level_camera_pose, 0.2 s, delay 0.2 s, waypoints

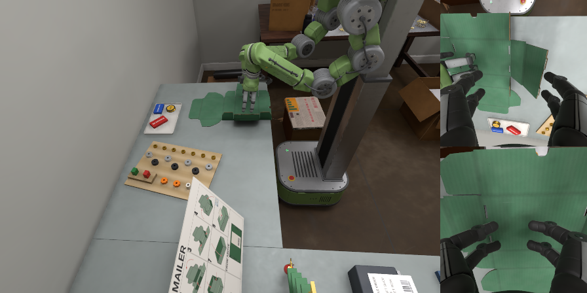R 92 814 1123, 0 100 -1, -8 -1 -100, 45, tips 18 -30 132, 18 30 132, -18 30 132, -18 -30 132. L 76 699 940, -12 98 13, -9 12 -99, 104, tips 19 60 146, 18 -61 147, -18 -61 147, -18 61 147. Base. Camera 852, -6 73 68, 100 8 0
R523704531500600499492499400045t500500500i500500500m500500500r500500500 L519675485488598513491512401104t500500500i500500500m500500500r500500500 B500500500

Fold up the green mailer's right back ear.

R509703548500600500493500400030t500507499i500491499m500492499r500509499 L523673499489599513491512401081t500491500i500517500m500518500r500482500
